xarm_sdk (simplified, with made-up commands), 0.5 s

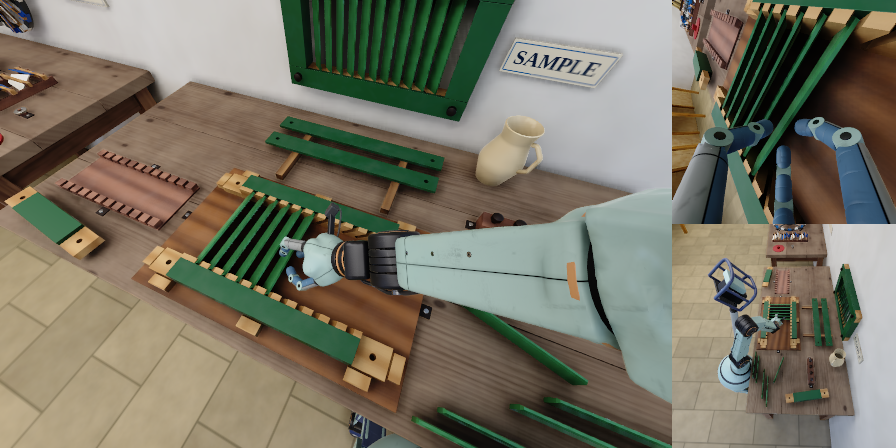R 220 411 40, 2 76 -65, 0 -65 -76, 30, tips 0 -23 146, 20 11 146, -20 11 146. Base. Head 23 56. Camera 42 238 517, 51 22 -83, 39 -92 0
arm.set_servo_cartesian([220.0, 410.9, 39.5, -130.7, -0.9, -1.1])
arm.set_gripper_position(179)
arm.move_thumb(0.0, -22.9, 146.3)
arm.move_index(20.2, 11.2, 146.0)
arm.move_middle(-20.1, 11.2, 146.3)
base.move(0.0, 0.0, 0.0)
head.move(22.9, 56.2)

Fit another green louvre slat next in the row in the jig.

arm.set_servo_cartesian([219.8, 402.1, 90.0, -130.9, -0.8, -1.1])
arm.set_gripper_position(184)
arm.move_thumb(0.0, -23.6, 146.6)
arm.move_index(20.7, 11.8, 146.6)
arm.move_middle(-20.6, 11.8, 146.9)
